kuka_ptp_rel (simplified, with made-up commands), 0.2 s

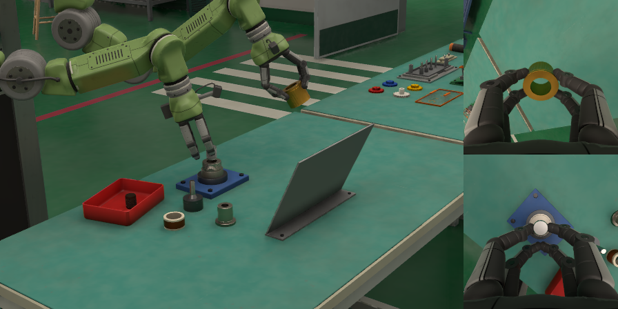R joints -43 0 64 40 33 -104 123, 480 179 86, 22 21 -95, 69 -73 0, 16, tips 18 -16 145, 18 17 145, -18 4 146, -18 -5 146. L joints 29 -4 51 79 140 118 160, 546 453 176, 44 23 -87, -56 -69 -47, 36, tips 19 26 145, 18 -26 146, -18 -26 146, -18 26 146. Torso joints 734. Base. Camera 1563 -1090 700, -58 74 -35, 79 61 -3

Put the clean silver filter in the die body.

R: PTP_REL {A1 -0.12, A2 -0.02, A3 -0.25, A4 0.01, A5 -0.19, A6 0.35, A7 -0.05}
R: GRIP(1.5)
L: GRIP(20.9)
